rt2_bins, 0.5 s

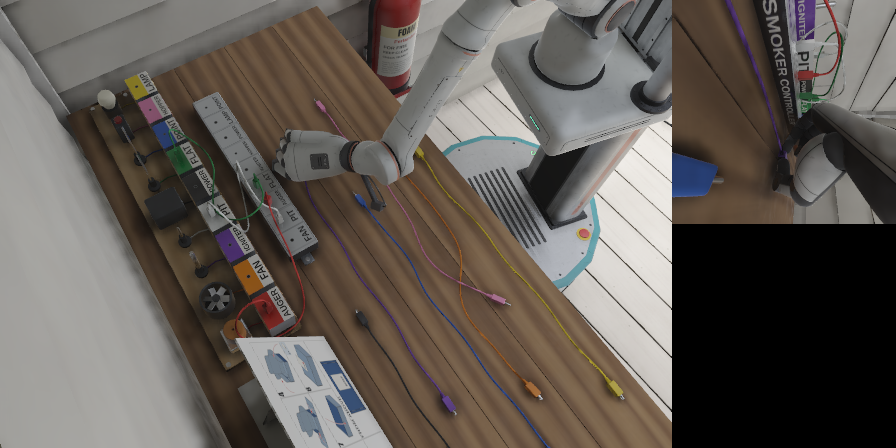R 699 -50 5, 3 -76 -65, 99 -5 10, 1, tips 23 49 154, 26 81 157, 9 61 103, -14 57 91, -31 56 82. Base. Camera 864 703 1119, -15 -44 -89, -94 34 0

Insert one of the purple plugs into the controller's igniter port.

0 128 128 142 128 128 128 255 128 129 128 128 127 127 128 129 123 128 129 124 128 130 124 128 128 128
